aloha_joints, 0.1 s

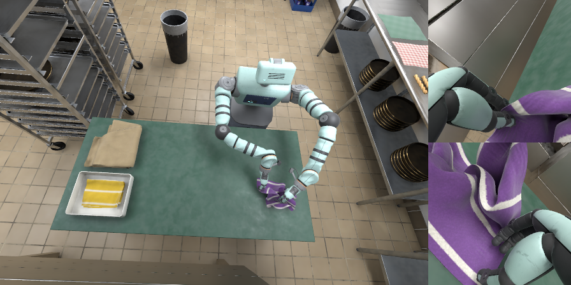R joints 99 22 -69 73 76 -97 106, 650 50 24, 0 1 -100, 100 -6 0, 33, tips 13 16 104, 18 62 105, 3 62 105. L joints 134 44 -147 70 55 22 72, 752 133 107, 29 -23 -93, -73 58 -37, 0, tips 12 -33 106, 19 -40 105, 5 -41 107. Torso joints 122. Base. Camera 955 -280 1147, -43 2 -90, -9 99 7
[2.334, 0.769, -2.565, 1.230, 0.958, 0.386, 1.254, 0.00, 0.012, -0.033, 0.106, 0.019, -0.040, 0.105, 0.005, -0.041, 0.107, 1.728, 0.392, -1.200, 1.271, 1.323, -1.699, 1.844, 0.41, 0.013, 0.016, 0.104, 0.018, 0.062, 0.105, 0.003, 0.062, 0.105, 0.122, 0.000, 0.000, 0.000]

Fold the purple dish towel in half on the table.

[2.334, 0.769, -2.565, 1.230, 0.958, 0.386, 1.254, 0.00, 0.015, -0.056, 0.096, 0.016, -0.027, 0.098, 0.004, -0.031, 0.102, 1.724, 0.386, -1.204, 1.265, 1.314, -1.695, 1.844, 0.41, 0.013, 0.016, 0.104, 0.018, 0.062, 0.105, 0.003, 0.062, 0.105, 0.122, 0.000, 0.000, 0.000]
